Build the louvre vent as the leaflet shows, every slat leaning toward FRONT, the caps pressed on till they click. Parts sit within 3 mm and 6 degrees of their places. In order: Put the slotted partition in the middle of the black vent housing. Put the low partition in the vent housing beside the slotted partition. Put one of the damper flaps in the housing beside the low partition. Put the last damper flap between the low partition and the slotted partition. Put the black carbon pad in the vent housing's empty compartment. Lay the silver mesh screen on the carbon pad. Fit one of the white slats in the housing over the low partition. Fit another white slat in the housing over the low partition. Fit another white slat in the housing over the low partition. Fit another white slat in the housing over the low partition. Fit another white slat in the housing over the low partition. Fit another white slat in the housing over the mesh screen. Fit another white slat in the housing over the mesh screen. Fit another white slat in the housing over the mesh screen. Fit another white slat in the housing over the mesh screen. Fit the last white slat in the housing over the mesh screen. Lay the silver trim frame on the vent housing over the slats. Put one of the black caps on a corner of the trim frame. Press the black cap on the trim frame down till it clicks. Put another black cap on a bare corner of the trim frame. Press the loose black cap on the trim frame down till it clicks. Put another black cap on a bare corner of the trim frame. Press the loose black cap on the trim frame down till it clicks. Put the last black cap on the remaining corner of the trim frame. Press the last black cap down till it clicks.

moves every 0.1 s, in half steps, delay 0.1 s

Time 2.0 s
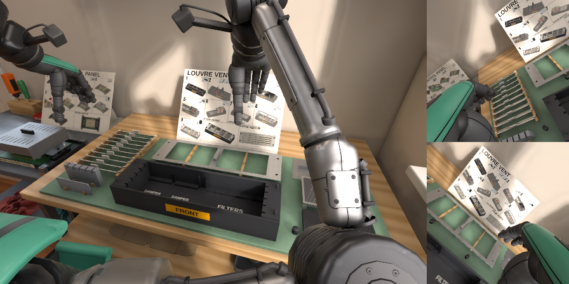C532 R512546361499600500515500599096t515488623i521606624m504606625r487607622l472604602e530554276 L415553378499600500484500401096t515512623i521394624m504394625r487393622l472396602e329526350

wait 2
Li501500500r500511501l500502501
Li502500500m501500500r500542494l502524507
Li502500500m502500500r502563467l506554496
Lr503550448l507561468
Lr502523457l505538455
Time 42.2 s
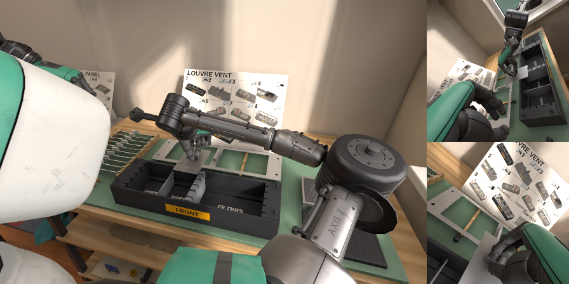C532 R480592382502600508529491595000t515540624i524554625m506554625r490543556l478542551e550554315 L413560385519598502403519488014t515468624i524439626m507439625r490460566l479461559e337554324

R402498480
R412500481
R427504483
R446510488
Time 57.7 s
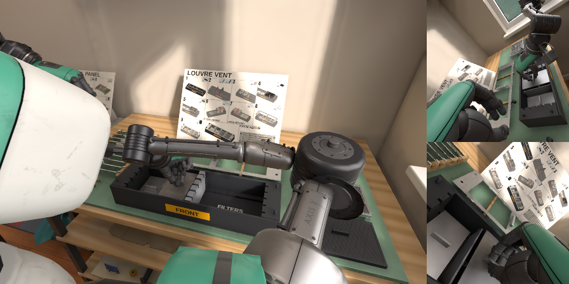C532 R473602368517598504524492597000t515538624i524553625m506552625r489543556l478542551e544557321 L413560385519598502403519488014t515468624i524439626m507439625r490460566l479461559e337554324

R500522500e502504500
R500528498e502506500
R500530498500498500500e502510500
R500532498
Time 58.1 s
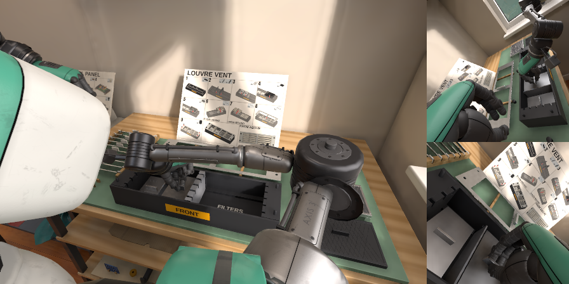C532 R473608368517598504524492597000t515538624i524553625m506552625r489543556l478542551e543558321 L413560385519598502403519488014t515468624i524439626m507439625r490460566l479461559e337554324

R500528500
R500522500
hold
hold
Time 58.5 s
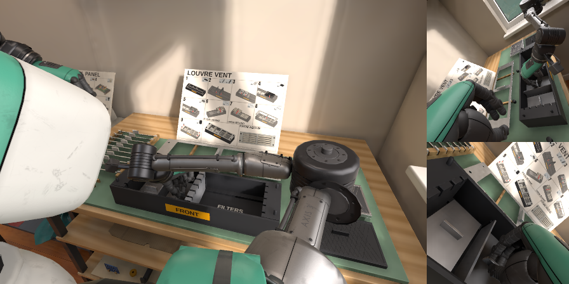C532 R474613368517598504524492597000t515538624i524553625m506552625r489543556l478542551e544561321 L413560385519598502403519488014t515468624i524439626m507439625r490460566l479461559e337554324

hold
R500500500t501509497i499496498m500495497
Rt500503499i500499499m500498499
Rt500499500i500501500m500501500
Rt500499500i500501500m500501500
Rt500498500i500502500m500502500
Rt500498500i500503500m500503500
Rt500495500i500506500m500507500r500499501l500499501
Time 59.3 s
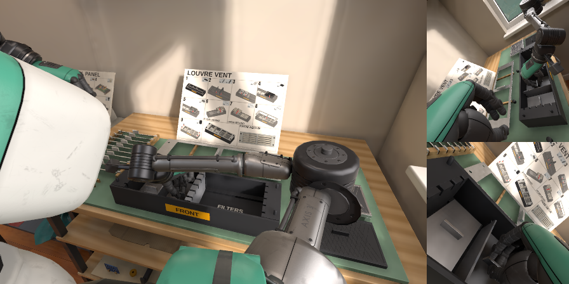C532 R473613368517598504524492597004t515536624i524555625m507554625r489543556l478542551e544561321 L413560385519598502403519488014t515468624i524439626m507439625r490460566l479461559e337554324

Rt500494500r501497503
Rt500494500m500505500r500498506l501498505
Ri500502501r500499505l501499504
R500498498
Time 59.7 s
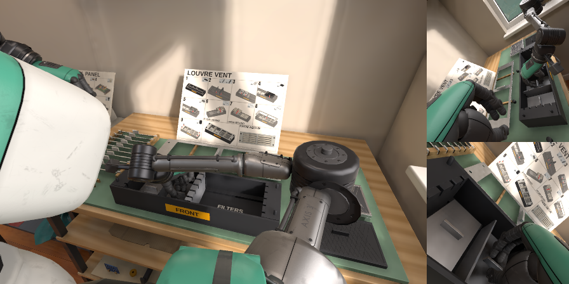C532 R473613368517598504524492597016t515530624i524560625m507561625r490540560l478540554e544561321 L413560385519598502403519488014t515468624i524439626m507439625r490460566l479461559e337554324

R500486500r500500502l501499503
R500470500t500501500r500500502
R500450500t500503500r500500502l501499503
R504434499r500500502l500500502
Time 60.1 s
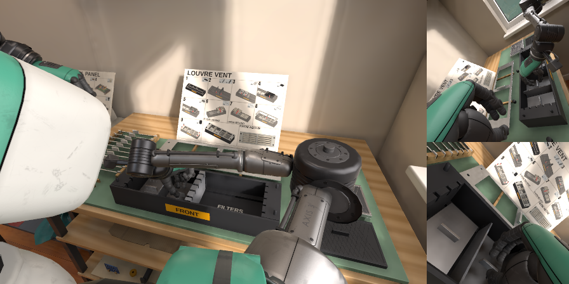C532 R473609368517598504524492597017t515529624i524561626m507562625r490540563l479539557e544560321 L413560385519598502403519488014t515468624i524439626m507439625r490460566l479461559e337554324

R518422495500502502500r500500502e516464485
R537420489501502504500t500501500e532466471
R566442478e559480449
R591470470501500504500e576498426
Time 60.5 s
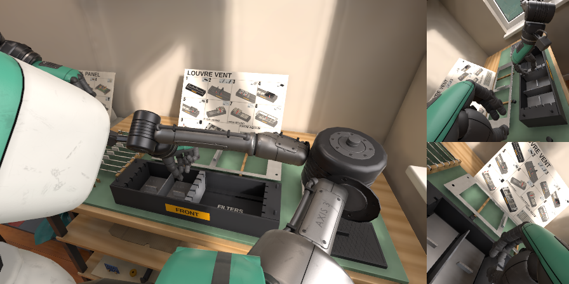C532 R479593367515599505525492597015t515532624i524561626m507562625r490540566l479539559e547553318 L413560385519598502403519488014t515468624i524439626m507439625r490460566l479461559e337554324

R603490469e584508409
R603496469499502504500
R600500467
R600500467500502502500
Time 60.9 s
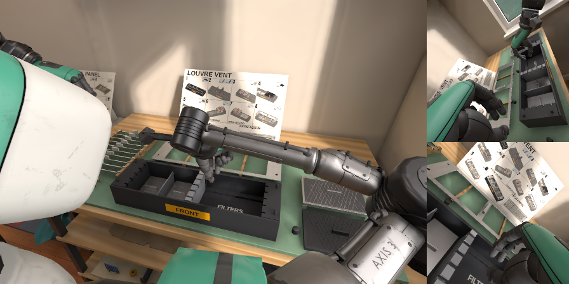C532 R500591360512599504525493596015t515532624i524561626m507562625r490540566l479539559e564554299 L413560385519598502403519488014t515468624i524439626m507439625r490460566l479461559e337554324

R602500467500502502500
R602500467501500504500
R602498467501500504500
R602500467498502502500
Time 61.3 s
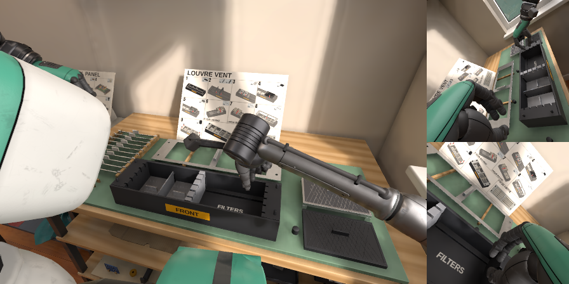C532 R522591353509599505526493596015t515532624i524561626m507562625r490540566l479539559e574559273 L413560385519598502403519488014t515468624i524439626m507439625r490460566l479461559e337554324

R602500467498502502500
R602498467501502504500
R602498467501502504500e484518403
R602500467
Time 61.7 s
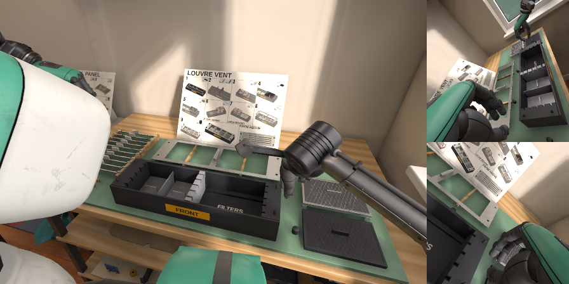C532 R544591346506600505527494596015t515532624i524561626m507562625r490540566l479539559e574561247 L413560385519598502403519488014t515468624i524439626m507439625r490460566l479461559e337554324

R601500469501500504500
R599504469501502504500
R589520473
R571540477498502502500
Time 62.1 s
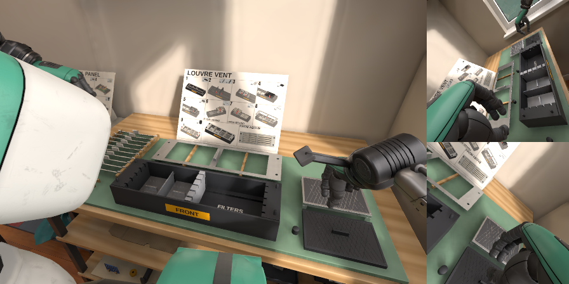C532 R565592339503600505528494596015t515532624i524561626m507562625r490540566l479539559e569564231 L413560385519598502403519488014t515468624i524439626m507439625r490460566l479461559e337554324

R542554486e489508477
R519558493500500502500
R506550497
R502538498
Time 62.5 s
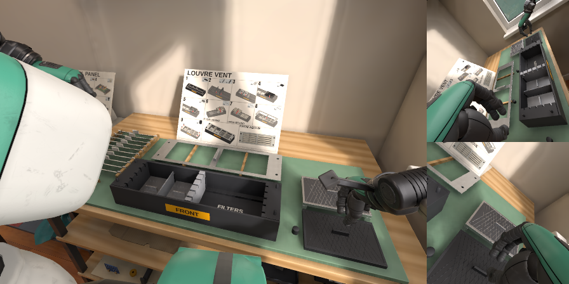C532 R573604337501600504528495596015t515532624i524561626m507562625r490540566l479539559e567565226 L413560385519598502403519488014t515468624i524439626m507439625r490460566l479461559e337554324

R498520498
hold
hold
hold
R502508500500500502500
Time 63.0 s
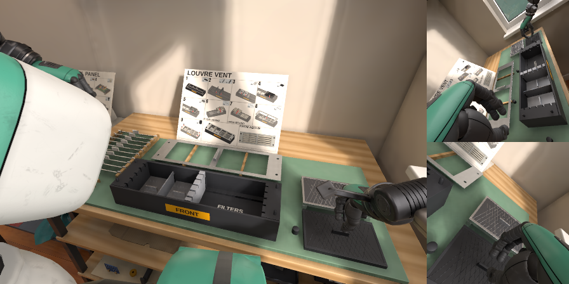C532 R573607336501600505528495596015t515532624i524561626m507562625r490540566l479539559e566565225 L413560385519598502403519488014t515468624i524439626m507439625r490460566l479461559e337554324

R506520499
R504526499
R500526500
R500522500
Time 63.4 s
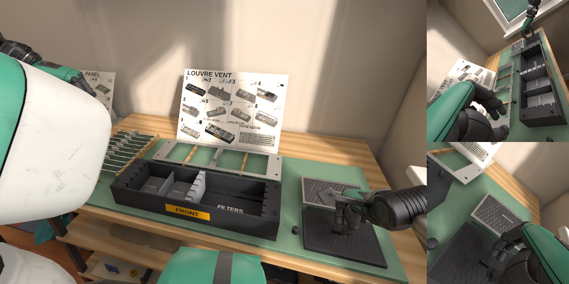C532 R574612336500600505528495596015t515532624i524561626m507562625r490540566l479539559e566564225 L413560385519598502403519488014t515468624i524439626m507439625r490460566l479461559e337554324

R500518500
R500510500
R500504500
hold
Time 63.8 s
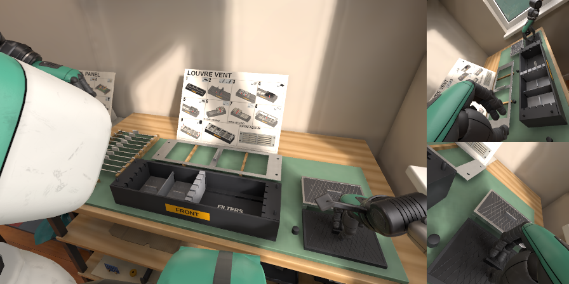C532 R574615336500600505528495596015t515532624i524561626m507562625r490540566l479539559e566564225 L413560385519598502403519488014t515468624i524439626m507439625r490460566l479461559e337554324

hold
Rt500502500i500496500m500497500
Rt500504500i500494500m500495500
Rt500504500i500494499m500495500
Rt500504500i500493499m500495500
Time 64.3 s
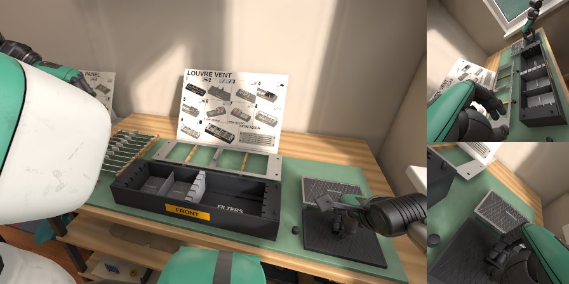C532 R574615336500600505528495596008t515534624i524557626m507558625r490540566l479539559e566564225 L413560385519598502403519488014t515468624i524439626m507439625r490460566l479461559e337554324

Rt500504500i500494500m500495500
Rt500504500i500497500m500495500
Rt500501499i499498499m500499499
Rt500506498i498496498m499498498r500500499
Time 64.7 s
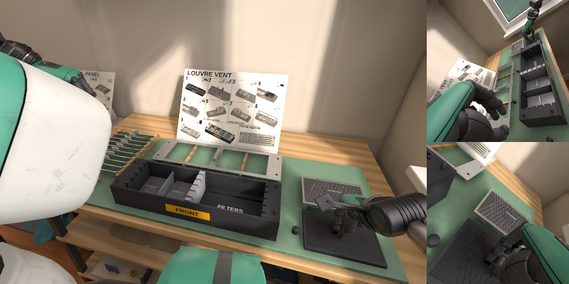C532 R574615337500600505528495596001t515537625i525553626m507553626r490540566l479539559e566564225 L413560385519598502403519488014t515468624i524439626m507439625r490460566l479461559e337554324

Rt501512495i498493497m499495497r500500497l501500498
Rt502516495i498492497m499494497
Rt502515495r500500497l501501497
Rm500494497r500500497
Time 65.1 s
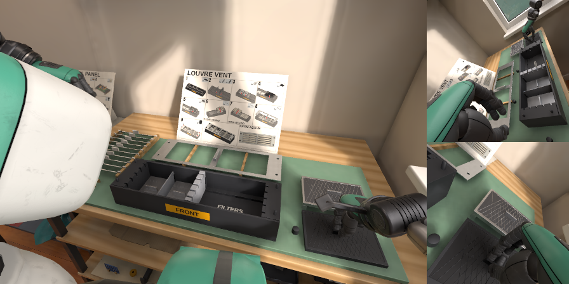C532 R574615336500600505528495596000t515539624i524552625m506553625r490540563l479539557e566564225 L413560385519598502403519488014t515468624i524439626m507439625r490460566l479461559e337554324

R500494500l500500498
R500484500r500500497l500500498
R500470500l500500498e500508498
R500452498e500506500
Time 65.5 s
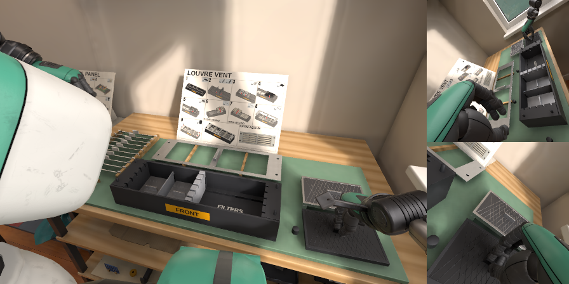C532 R574613336501600505528495596000t515539624i524553625m507553625r490540560l479539554e566564225 L413560385519598502403519488014t515468624i524439626m507439625r490460566l479461559e337554324

R498434500r500501498l500501498e502504502
R488418504e506502513
R473412510e512500525
R442434519500500500500r500501499l500501499e517500530
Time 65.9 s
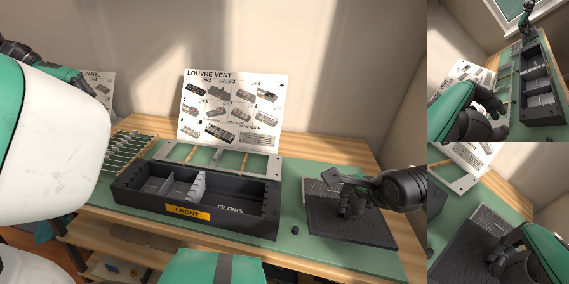C532 R572598337500600505528495596000t515539624i524552625m507553625r490541558l478540552e567565226 L413560385519598502403519488014t515468624i524439626m507439625r490460566l479461559e337554324

R415460529
R401484531
R396496534r500501499l500501499
R396498536
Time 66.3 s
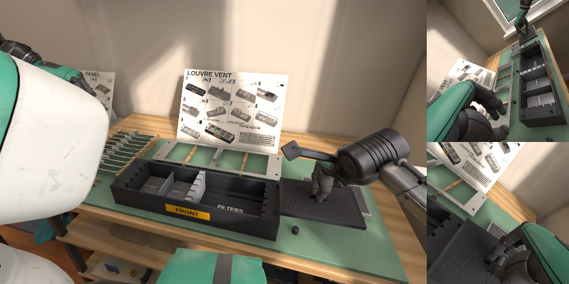C532 R554591342501600505528495596000t515539624i524552625m507553625r490541557l478541552e571564234 L413560385519598502403519488014t515468624i524439626m507439625r490460566l479461559e337553324

R396500536
R396500534
R395498532502500500500
R401500531
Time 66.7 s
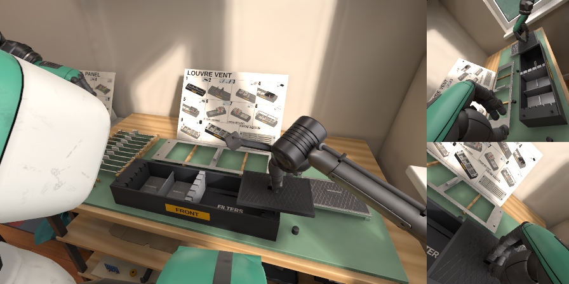C532 R532591350501600505529495596000t515539624i524552625m507553625r490542556l478542551e575560253 L413560385519598502403519488014t515468624i524439626m507439625r490460566l479461559e337553324

R407500530
R421502526e484484595
R434504520e481484578
R457512512e487496548
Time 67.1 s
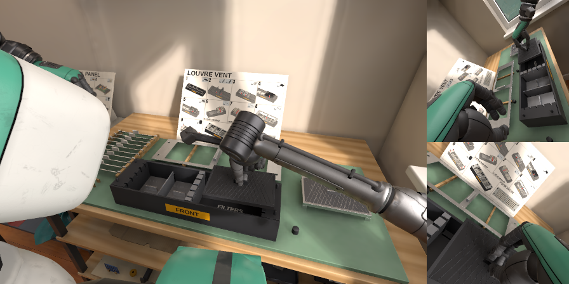C532 R513591356502600505529494596000t515539624i524552625m507553625r490542556l478542551e574558275 L413560385519598502403519488014t515468624i524439626m507439625r490460566l479461559e337553324

R479520505
R492514501
hold
hold
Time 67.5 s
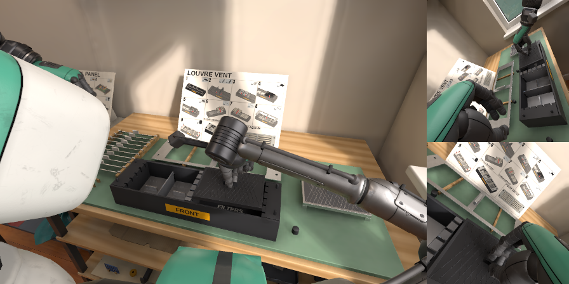C532 R509594357502600506529494596000t515539624i524552625m507553625r490542556l478542551e572558282 L413560385519598502403519488014t515468624i524439626m507439625r490460566l479461559e337553324

hold
R502504502502504500500
R502508502502506502500
R500510500
R500512500500502500500
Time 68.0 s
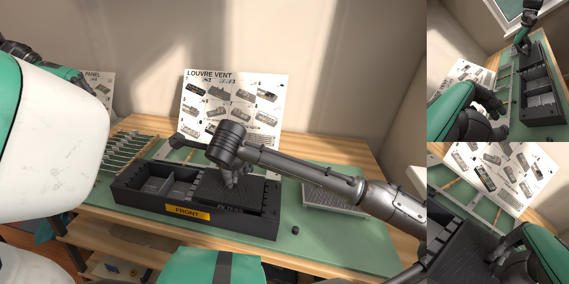C532 R509595358502600506531493595000t515539624i524552625m507553625r490542556l478542551e572558282 L413560385519598502403519488014t515468624i524439626m507439625r490460566l479461559e337553324

R500514500
R500516500
R502518498
R504518497
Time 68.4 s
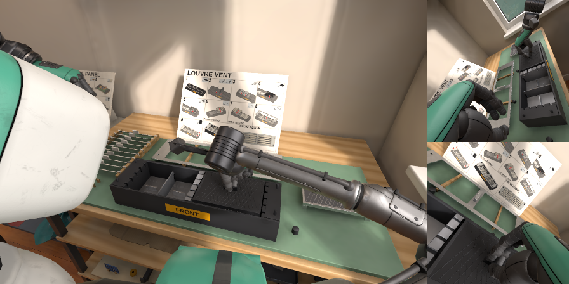C532 R509599358502600506532493595000t515539624i524552625m507553625r490542556l478542551e572559283 L413560385519598502403519488014t515468624i524439626m507439625r490460566l479461559e337553324

R502510498
hold
R500500500
hold
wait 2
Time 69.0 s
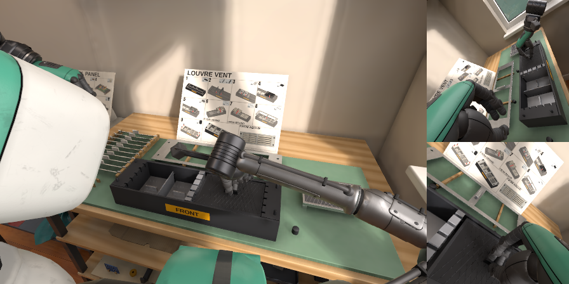C532 R509601358502600506532493595000t515539624i524552625m507553625r490542556l478542551e572560282 L413560385519598502403519488014t515468624i524439626m507439625r490460566l479461559e337553324

R502502500
R502508500
R502518500500500502500
R500526500
R500534498
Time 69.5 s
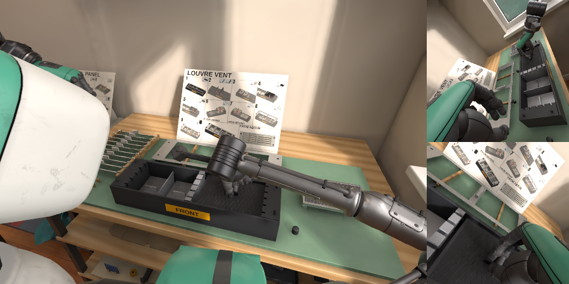C532 R510603358502600506532493595000t515539624i524552625m507553625r490542556l478542551e572561281 L413560385519598502403519488014t515468624i524439626m507439625r490460566l479461559e337553324

R500536498
R500530500
R500522500
R500512498
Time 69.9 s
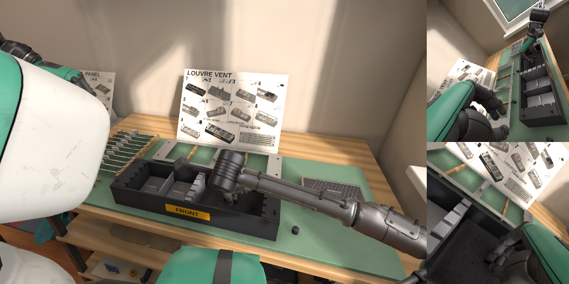C532 R510611358501600506532493595000t515539624i524552625m507553625r490542556l478542551e572563281 L413560385519598502403519488014t515468624i524439626m507439625r490460566l479461559e337553324

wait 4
Rt501510496i498494497m499496498r500501500
Rt500504499i499498499m500499499
Rt500499500i500501500m500501500r500499500
Rt500499500i500501500m500501500r500499500
Rt500498500i500502500m500502500
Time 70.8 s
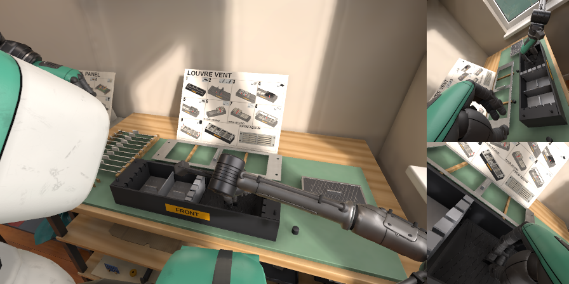C532 R510612358501600507532493595002t515538624i524554626m507555625r490542556l478542551e572564281 L413560385519598502403519488014t515468624i524439626m507439625r490460566l479461559e337553324

Rt500497500i500502500m500502500
Rt500494500i500506500m500506500r500500501l500499501
Rt500493500i500506500r500498503
Rt500493501r500499506l501498505
Rt500494501l501499503
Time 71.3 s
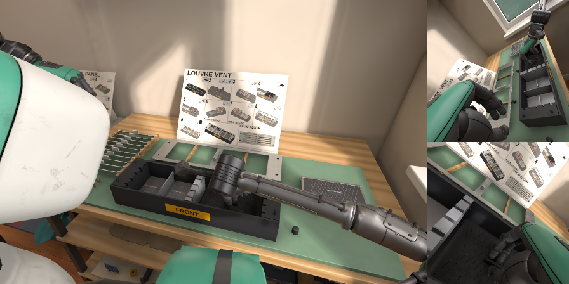C532 R510612358501600507532493595011t515534624i524559625m507560625r491541557l478541552e572564281 L413560385519598502403519488014t515468624i524439626m507439625r490460566l479461559e337553324

R500498500t500495501r500500503l501499506
R500488500t500495501r500500502
R500472500r500500502l500499504
R500450500t500502500
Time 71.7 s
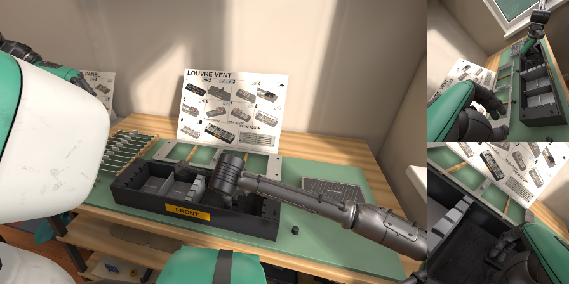C532 R510611358501600506532494595018t515528624i524561626m507561625r491540563l479540558e572564281 L413560385519598502403519488014t515468624i524439626m507439625r490460566l479461559e337553324

R504436499t500505500r499500502
R521426503e502476488
R544426508r500500502e506474471
R572448510
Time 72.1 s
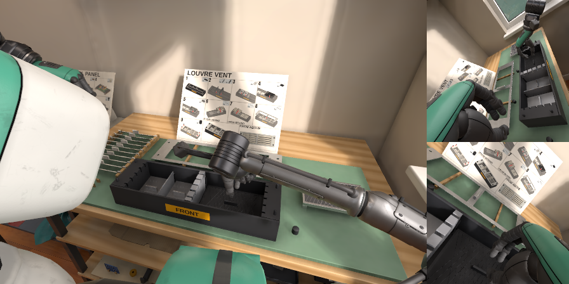C532 R511598358501600507532493595015t515531625i524561626m507561625r490540565l478539560e573560280 L413560385519598502403519488014t515468624i524439626m507439625r490460566l479461559e337554324

R595476510498498500500
R607494511
R607498514
R605500515
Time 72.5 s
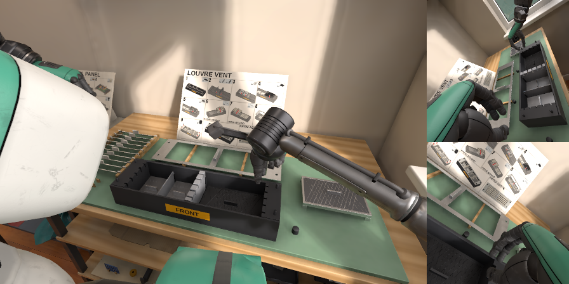C532 R530591360501600505531495595015t515532625i524561626m507561625r490540566l478539560e575559267 L413560385519598502403519488014t515468624i524439626m507439625r490460566l479461559e337553324

R605500513500498498500
R607500511
R607500513
R607500513
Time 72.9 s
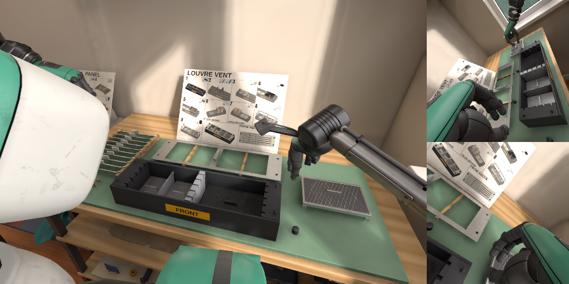C532 R552591363500600505530495595014t515532625i524561626m507561625r490540566l478539560e575560258 L413560385519598502403519488014t515468624i524439626m507439625r490460566l479461559e337553324

R605502513
R597512512500498500500
R582526510
R555540506
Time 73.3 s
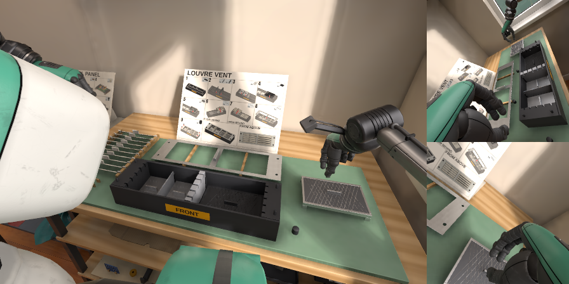C532 R575593366500600505529496596014t515532625i524561626m507561625r490540566l478539560e575561256 L413560385519598502403519488014t515468624i524439626m507439625r490460566l479461559e337553324

R531550502
R512548500
R504536499
R500520500
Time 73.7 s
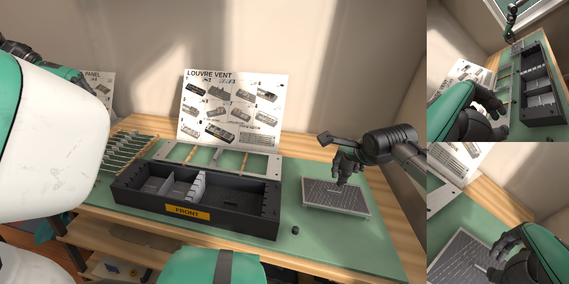C532 R583602367500600505529496596014t515532625i524561626m507561625r490540566l478539560e575561255 L413560385519598502403519488014t515468624i524439626m507439625r490460566l479461559e337553324

hold
hold
hold
R498510498
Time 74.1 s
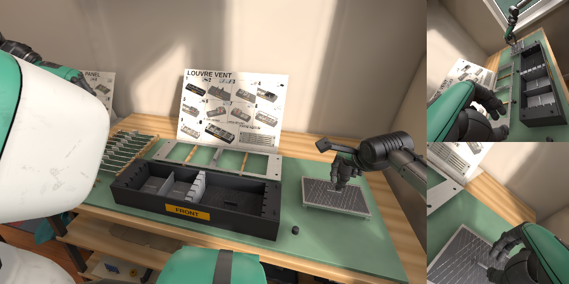C532 R583605367500600505529495596014t515532625i524561626m507561625r490540566l478539560e575562255 L413560385519598502403519488014t515468624i524439626m507439625r490460566l479461559e337553324

R496520499500500498500
R496528501
R498528500
R500522500
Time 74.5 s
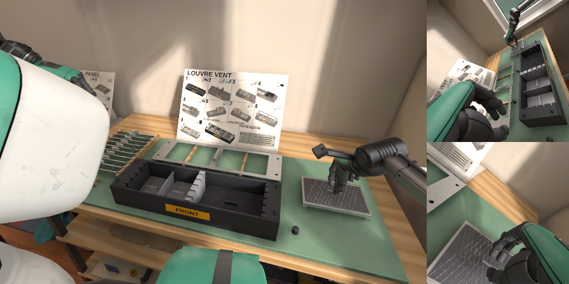C532 R582610367501600505529495596014t515532625i524561626m507561625r490540566l478539560e575562255 L413560385519598502403519488014t515468624i524439626m507439625r490460566l479461559e337553324

R500512500
hold
R500502498
hold
hold
